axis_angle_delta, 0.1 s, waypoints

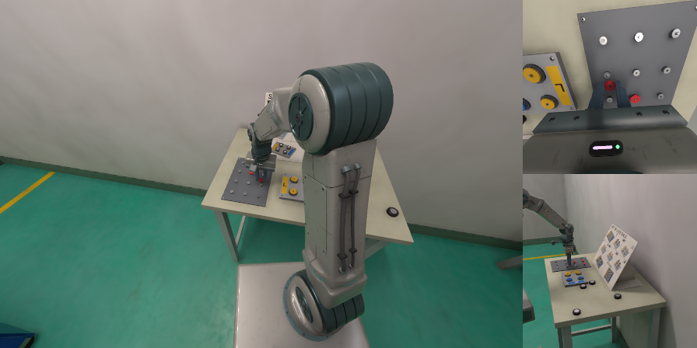R 474 129 34, 0 0 -100, 23 97 0, 20. Base. Camera 3 147 582, 67 -3 -74, -4 -100 0

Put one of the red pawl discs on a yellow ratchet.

position: -2.3 -4.7 2.4; rotation: 0.35 -0.16 0.92 0.5; gripper: 1.4
base: 0.0 0.0 0.0
